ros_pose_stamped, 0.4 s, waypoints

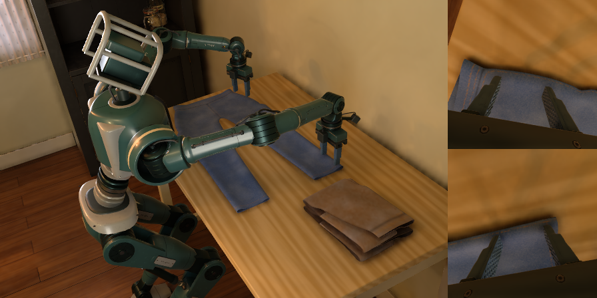R 615 -284 828, -1 -1 -100, 2 -100 1, 61. L 570 288 837, 1 0 -100, 31 -95 0, 61. Base. Camera -189 -1351 1834, 30 76 -58, 90 -43 -10
right_pose: {position: {x: 0.6146, y: -0.2843, z: 0.8284}, orientation: {x: 1.000, y: 0.010, z: -0.006, w: 0.003}}
right_gripper: {position: 0.0614}
left_pose: {position: {x: 0.5702, y: 0.2879, z: 0.8373}, orientation: {x: 0.987, y: 0.159, z: 0.007, w: 0.001}}
left_gripper: {position: 0.0614}
base: {forward: 0.0000, left: 0.0000, turn_left: 0.000}

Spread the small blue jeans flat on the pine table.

right_pose: {position: {x: 0.6153, y: -0.2839, z: 0.8225}, orientation: {x: 1.000, y: 0.010, z: -0.005, w: 0.003}}
left_pose: {position: {x: 0.5710, y: 0.2876, z: 0.8302}, orientation: {x: 0.987, y: 0.163, z: 0.007, w: 0.001}}
